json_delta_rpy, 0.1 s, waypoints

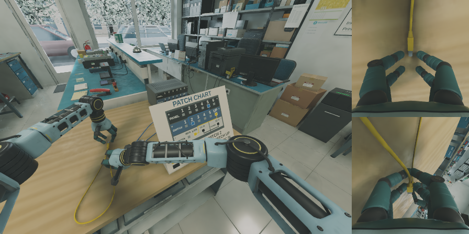R 433 288 886, 25 74 -62, -12 66 74, 0, tips 19 -4 129, 19 5 130, -19 10 130, -19 -13 131. L 586 381 863, 0 0 -100, -30 95 0, 23, tips 19 19 131, 19 -20 131, -19 -19 131, -19 20 131. Base. Camera 142 4 1352, 80 2 -60, 2 -100 0

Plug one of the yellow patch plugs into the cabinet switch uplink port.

{"right": {"position": {"x": -0.1, "y": -0.1, "z": 0.1}, "rotation": {"roll": -0.3, "pitch": -0.2, "yaw": -0.2}, "thumb": {"thumb_x": 0.0, "thumb_y": 28.2, "thumb_z": -21.4}, "index": {"index_x": 0.0, "index_y": -40.8, "index_z": -38.9}, "middle": {"middle_x": 0.0, "middle_y": -43.5, "middle_z": -38.9}, "ring": {"ring_x": 0.0, "ring_y": 45.5, "ring_z": -38.9}}, "left": {"position": {"x": 0.4, "y": 0.0, "z": -10.1}, "rotation": {"roll": -0.6, "pitch": -0.2, "yaw": -0.6}, "grip": 0.21, "index": {"index_x": 0.0, "index_y": -0.9, "index_z": 0.0}, "middle": {"middle_x": 0.0, "middle_y": 0.9, "middle_z": -0.3}}}
